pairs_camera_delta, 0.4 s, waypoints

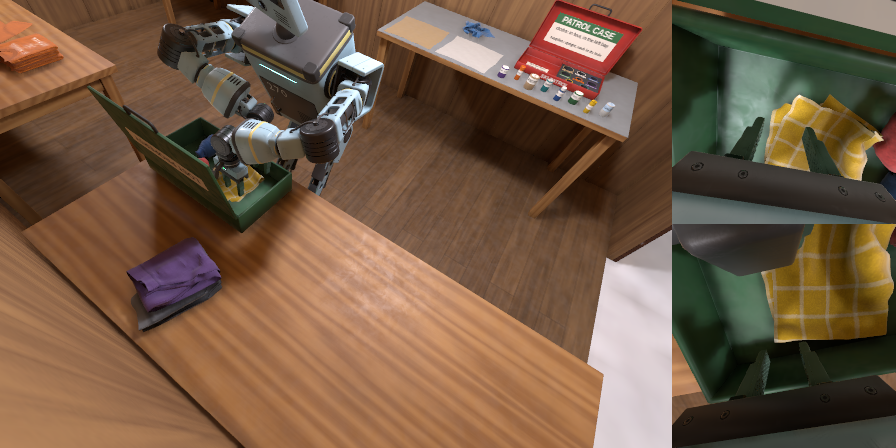R -277 -212 1181, -16 63 76, -82 -52 25, 42. L -360 -127 1128, -13 61 78, -80 -53 28, 54. Base. Camera 941, 11 -58 -81

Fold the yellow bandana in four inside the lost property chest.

R: position x=+5 y=+8 z=+4 rotation rx=+0.1 ry=+0.2 rz=-0.1 | L: position x=+0 y=+3 z=+3 rotation rx=+0.1 ry=+0.0 rz=+0.2 | base forward=+0 left=+0 turn_left=+0.0
